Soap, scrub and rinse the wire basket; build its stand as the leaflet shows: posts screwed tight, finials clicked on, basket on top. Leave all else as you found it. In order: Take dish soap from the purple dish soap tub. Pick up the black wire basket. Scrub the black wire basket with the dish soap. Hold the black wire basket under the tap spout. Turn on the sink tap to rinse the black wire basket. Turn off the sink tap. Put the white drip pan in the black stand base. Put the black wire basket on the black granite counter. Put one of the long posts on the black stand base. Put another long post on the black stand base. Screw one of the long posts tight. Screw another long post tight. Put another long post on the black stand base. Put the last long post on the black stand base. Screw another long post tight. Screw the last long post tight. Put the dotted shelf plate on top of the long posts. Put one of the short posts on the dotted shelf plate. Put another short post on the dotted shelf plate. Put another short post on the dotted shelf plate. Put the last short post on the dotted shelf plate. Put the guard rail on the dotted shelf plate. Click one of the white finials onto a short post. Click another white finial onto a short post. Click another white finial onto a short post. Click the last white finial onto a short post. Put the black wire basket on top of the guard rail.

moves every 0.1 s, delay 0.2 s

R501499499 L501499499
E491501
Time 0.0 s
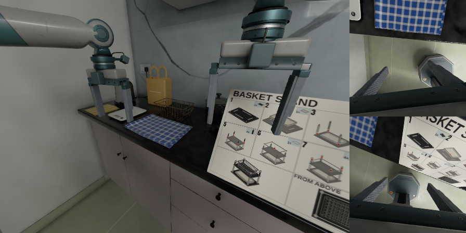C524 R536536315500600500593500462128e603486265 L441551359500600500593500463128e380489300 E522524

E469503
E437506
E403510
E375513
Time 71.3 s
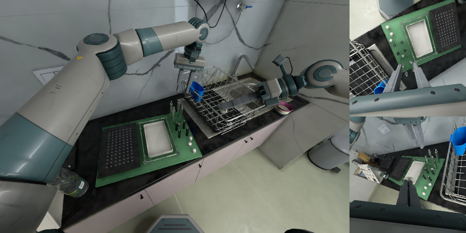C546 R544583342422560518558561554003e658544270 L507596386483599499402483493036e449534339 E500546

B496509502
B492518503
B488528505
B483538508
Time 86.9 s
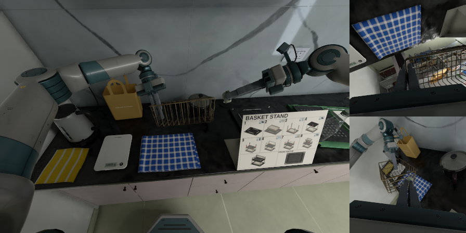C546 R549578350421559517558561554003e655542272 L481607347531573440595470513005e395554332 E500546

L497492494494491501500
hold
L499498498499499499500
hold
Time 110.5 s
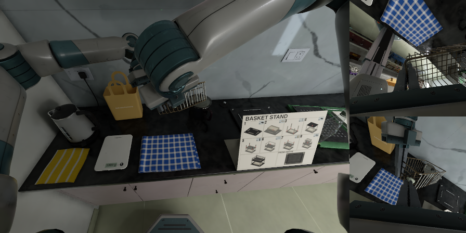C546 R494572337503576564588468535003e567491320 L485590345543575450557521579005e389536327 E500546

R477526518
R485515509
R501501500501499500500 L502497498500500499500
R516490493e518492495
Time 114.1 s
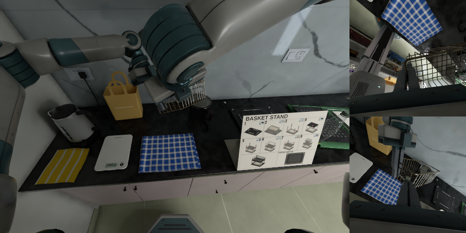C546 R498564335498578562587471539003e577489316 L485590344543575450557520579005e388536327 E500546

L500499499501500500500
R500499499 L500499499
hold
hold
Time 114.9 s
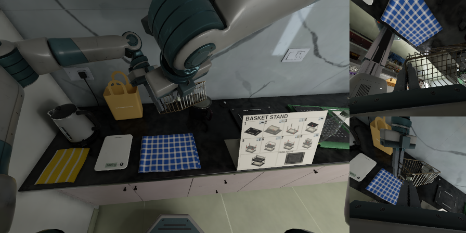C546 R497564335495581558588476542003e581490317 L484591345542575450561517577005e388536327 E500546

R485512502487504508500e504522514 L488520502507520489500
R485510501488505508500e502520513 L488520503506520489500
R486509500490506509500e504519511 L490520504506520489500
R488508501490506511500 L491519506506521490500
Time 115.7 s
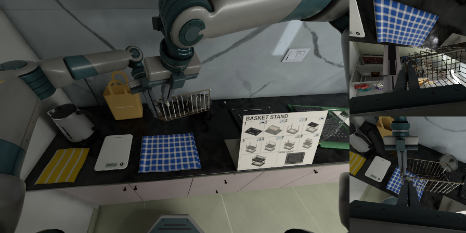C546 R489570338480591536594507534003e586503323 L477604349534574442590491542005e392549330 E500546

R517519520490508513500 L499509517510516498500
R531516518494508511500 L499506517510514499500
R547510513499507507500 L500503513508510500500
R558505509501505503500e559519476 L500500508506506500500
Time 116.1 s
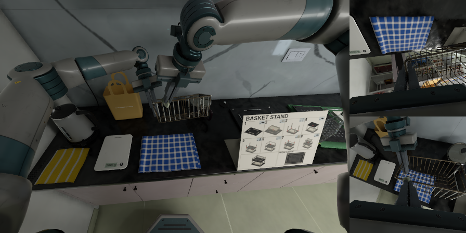C546 R492577344469591528594525523003e598515323 L476608354525579444596485522005e399550332 E500546

R562502506e557514471
R555501504501502499500
R523500501
R488500498 L499499499500501498500
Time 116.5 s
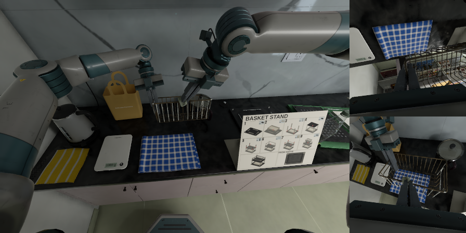C546 R511578347467589530594528520003e617521315 L476609357521582447598485517005e400549333 E500546

R457500495
R441499494
R439499493e445487527
R448499493
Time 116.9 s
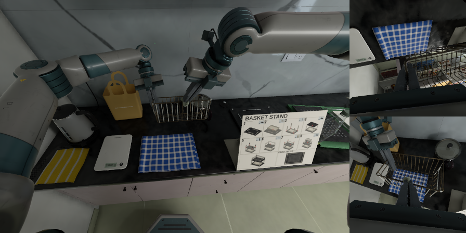C546 R503579346468590530594527519003e609519319 L476609357521582447598485516005e400549333 E500546

R478499496
R511500499
R539500502
R554500503 L503498499
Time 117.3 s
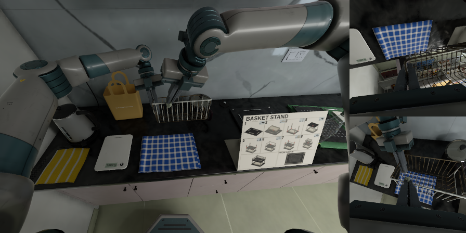C546 R493578345469590530595527519003e600516324 L476609357522582447597484516005e401549333 E500546

R555500503
R550499504500501499500e543510476 L501498499501501499500
R539495510497503494500 L499498499502502499500
R530493517494507490500 L499498500503504499500
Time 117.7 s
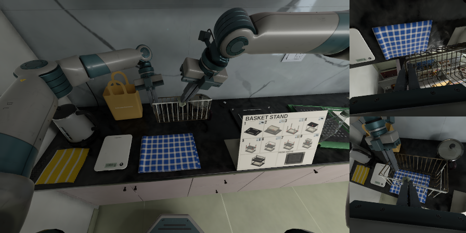C546 R509579347467589530594528519003e615521316 L476609357521582447598485516005e400549333 E500546

R521507522496511488500 L499498502506507499500
R515526522500514489500 L500498505510511499500
R512542521505516491500 L501497506512513498500
R512547520507516493500e485514515 L503496506513514498500
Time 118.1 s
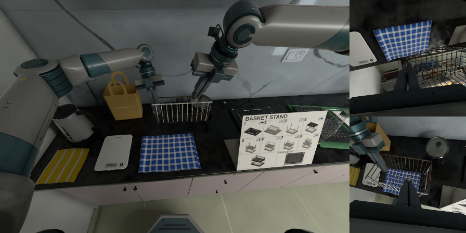C546 R519581353480594529598518508003e615519316 L476609358518585450598484508005e401548334 E500546

R511545520508513496500e489519513 L503496504510511498500
R507540520507508498500e492521511 L503497502507508498500
R497534520506504501500e494524511
R483527520505500505500e493523511 L501498500502502499500
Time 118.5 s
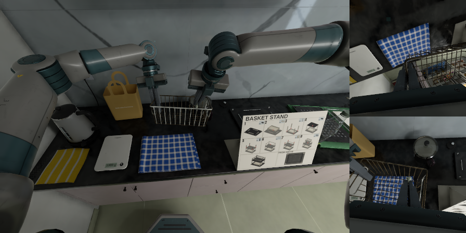C546 R522596360491592538599512494003e611524320 L477608360513590459598483493005e402545334 E500546

R461518516505496510500
R442510511504493515500
R436503506504491520500
R441500504503491521500
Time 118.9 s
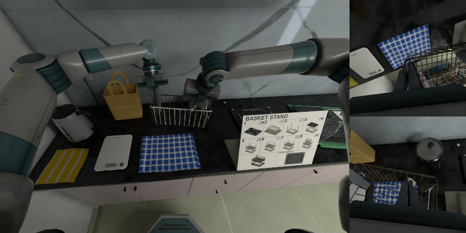C546 R510604367480588542597523498003e607531324 L477608360512591461598483492005e402545334 E500546

R461499502503493517500e502524503
hold
R493498500
hold
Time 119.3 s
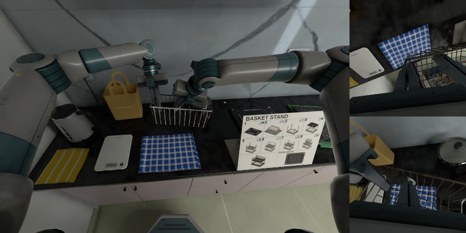C546 R498604368463583542592538505003e606539326 L477608360512591461598483492005e402545333 E500546

hold
L499499499
hold
hold
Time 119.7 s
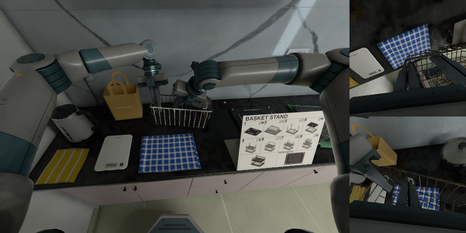C546 R497604368462582542592540506003e606540326 L477608360512591461598483491005e402545334 E500546

R500499499 L499499499
hold
hold
R499499499
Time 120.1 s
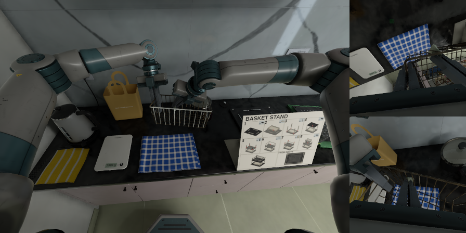C546 R497604368462582543592539506003e606540326 L477608360512591461598483491005e402545334 E500546

hold
R492499500500498504500
R479498501501495511500
R469498502502492517500
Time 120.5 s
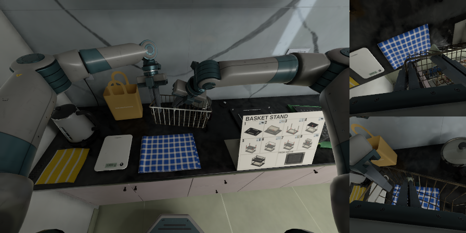C546 R497604368461582542591540506003e606540326 L477609360512591461598483491005e402545334 E500546

R464497502503491520500
R475497502
R496498499501499503500
R516498498500504492500e498485500
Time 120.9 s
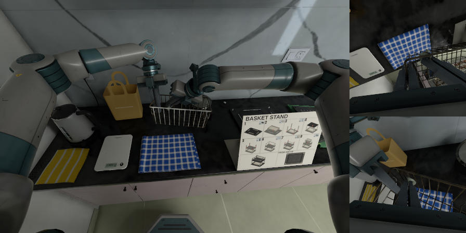C546 R487603369444573540582556514003e608549326 L477609361512591461598483492005e402545333 E500546

R530499496498507484500e493472501
R538499495497509479500e492464501
R547500496497511476500
R552498495498511477500
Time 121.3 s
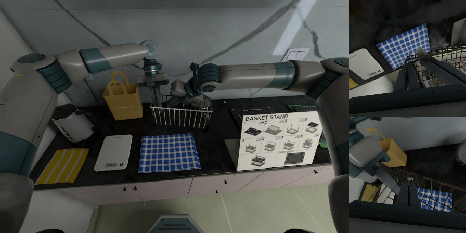C546 R493603369455579541588546509003e607543326 L478608360512591461598482489005e402545334 E500546

R566501495498512476500
R570500493497511478500e511475489
R568500492497510481500e515478487
R544500494498506488500e509487492 L500498498500501499500
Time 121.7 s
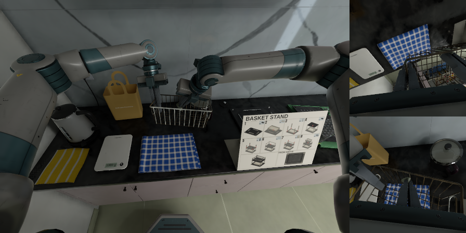C546 R511603367479588543597524498003e608533324 L477608360512591461598483491005e402545333 E500546

R505500498500501498500e497499501
R468501502501497507500e486510510
R443502505502494513500e481518515
R436501505503492518500e485524513
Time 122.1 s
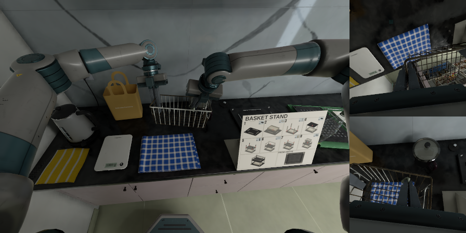C546 R517603366487590542598517495003e609530323 L477608361512591461598483491005e401545334 E500546

R441500505503490521500 Le503498501
R449498504503490522500
R455497503503489523500
R460496502504490522500
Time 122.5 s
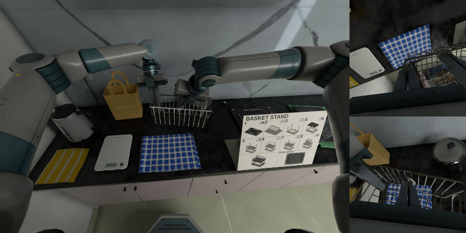C546 R499604368465584542593536504003e606538326 L477608360512591461598483491005e402544333 E500546

R464497502504491521500
R476497502
R496498500501499503500
R516499498499504491500
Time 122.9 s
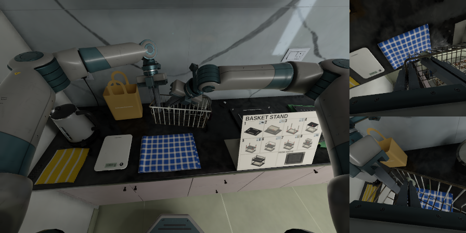C546 R487603369444572540582556514003e608549326 L477608360512591461598483491005e402544333 E500546

R530499496498507484500e493471501
R537499495497509480500e492465501
R545500496497511477500e492463500
R548498496498511478500e495466498
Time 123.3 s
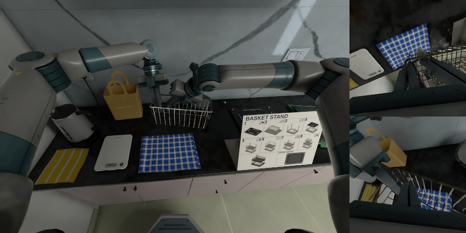C546 R493603368454579541588546510003e607543326 L478608360512591461598482489005e403544334 E500546

R557500496498511478500
R539499496
R507499499500502497500
R476501501501497507500
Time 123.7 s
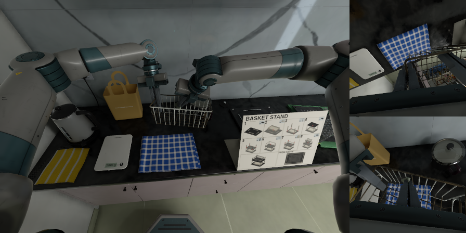C546 R507603367476587543596527500003e607533325 L477608360512591461598483491005e402544333 E500546

R460501503502493515500 L500499499
R457500503504491519500 L500500499501501498500
R458498502505490521500e509534500 L502500497502501498500
R461498501506490521500e509534499 L502500496503501498500
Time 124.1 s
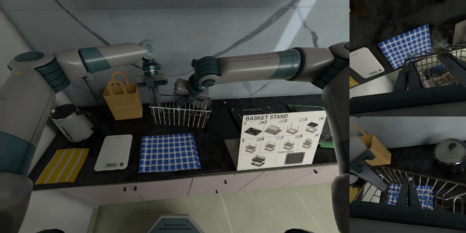C546 R498603368465583542593537505003e606539326 L477609361512591461598483491005e402544333 E500546

R464497499506490519500 L502500496504501498500
R474493493503492516500 L501501495505501497500
R489485482496495512500 L501503495508500496500
R503478471489497509500 L501505494510500495500
